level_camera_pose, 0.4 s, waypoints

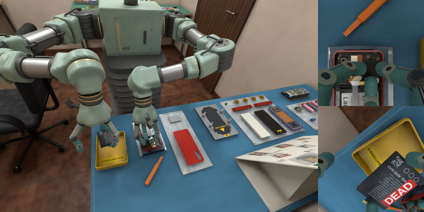R -156 431 252, 2 97 -23, 77 13 62, 95, tips 0 -61 146, 52 28 146, -40 25 147. L -3 500 299, 13 90 -40, -69 -21 -69, 13, tips 0 16 147, 14 -8 147, -10 -6 145. Base. Camera 1345, 6 71 70, 100 -9 0
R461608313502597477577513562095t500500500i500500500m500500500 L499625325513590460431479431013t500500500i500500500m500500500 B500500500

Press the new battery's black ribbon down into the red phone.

R461608313502597477577513563080t500500501i494499500m507499499 L502624326513591460431479431016i500499500m496497502
